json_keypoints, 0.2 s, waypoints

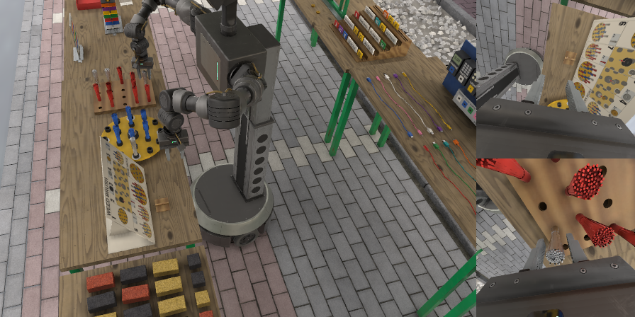R 321 -503 893, 0 0 -100, 91 -42 0, 42. L 420 320 1124, 0 0 -100, 98 -19 0, 42. Base. Camera 703 1362 2343, -31 -58 -75, -90 43 4
{"right": {"points": [321.5, -502.3, 1013.2, 292.7, -489.5, 893.3, 349.2, -515.8, 893.2]}, "left": {"points": [420.0, 319.4, 1243.6, 450.2, 313.6, 1123.5, 389.6, 325.5, 1123.6]}, "base": [0.0, 0.0, 0.000]}

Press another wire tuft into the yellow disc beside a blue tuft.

{"right": {"points": [321.2, -502.4, 1013.2, 305.8, -495.6, 893.2, 335.9, -509.7, 893.1]}, "left": {"points": [420.2, 319.2, 1243.5, 450.4, 313.4, 1123.4, 389.7, 325.3, 1123.6]}, "base": [-0.1, 0.0, 0.000]}
